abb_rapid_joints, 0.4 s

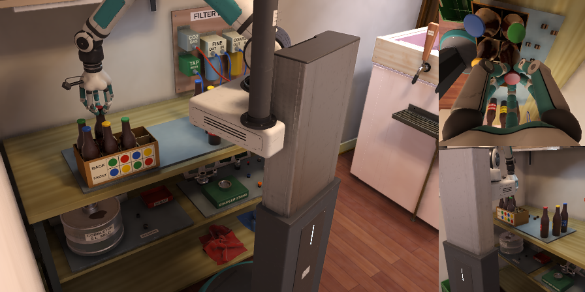R joints -25 41 94 -3 42 88, 594 244 253, 6 -2 -100, 49 -87 4, 20, tips 0 -19 146, 18 -6 147, 11 15 147, -10 14 146, -17 -6 147. Torso joints 862. Base. Camera -579 899 888, 57 -63 -52, -73 -68 1
MoveAbsJ [-25.4,41.3,94.5,-3.3,41.6,88.4], vmax, fine, tool0;
g_MoveTo 20.4;
Set_thumb [0.0,-18.8,145.9];
Set_index [18.2,-5.9,146.9];
Set_middle [10.9,14.8,146.6];
Set_ring [-10.4,14.1,146.5];
Set_little [-16.8,-5.9,146.6];
Set_torso [861.8];
Set_base [0.0,0.0,0.0];

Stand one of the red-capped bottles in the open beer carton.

MoveAbsJ [-25.4,44.5,94.5,-3.5,38.1,88.6], vmax, fine, tool0;
g_MoveTo 5.9;
Set_thumb [0.0,-5.0,138.1];
Set_index [-3.8,0.3,132.8];
Set_middle [-1.8,-2.3,134.2];
Set_ring [2.7,-2.4,133.9];
Set_little [4.0,-0.4,133.6];
Set_base [0.1,0.0,0.0];
